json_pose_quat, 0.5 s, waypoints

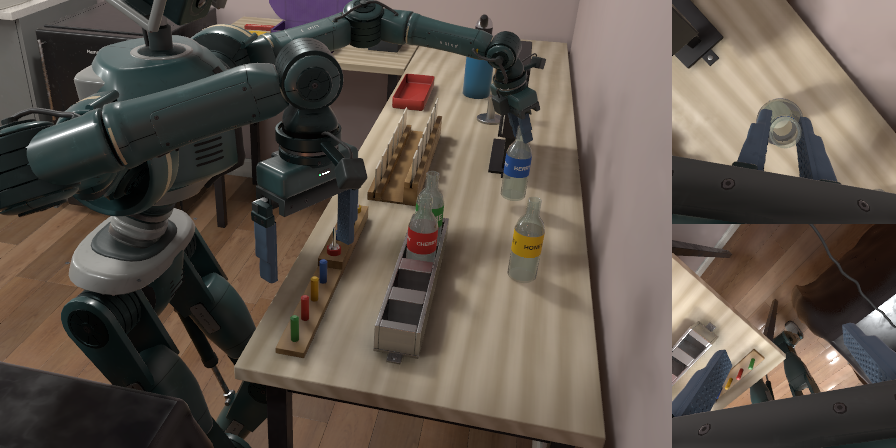R 402 -388 345, 0 0 -100, -50 -86 0, 110. L 637 464 183, 31 22 -93, 59 -81 0, 25. Base. Camera 604 -1051 773, -22 84 -49, 97 26 2
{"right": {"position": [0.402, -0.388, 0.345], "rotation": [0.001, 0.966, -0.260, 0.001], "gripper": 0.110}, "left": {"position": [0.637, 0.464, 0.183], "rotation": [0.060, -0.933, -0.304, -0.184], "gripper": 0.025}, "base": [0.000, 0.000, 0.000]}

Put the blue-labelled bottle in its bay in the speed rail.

{"left": {"position": [0.610, 0.275, 0.200], "rotation": [0.059, -0.933, -0.304, -0.183], "gripper": 0.000}}
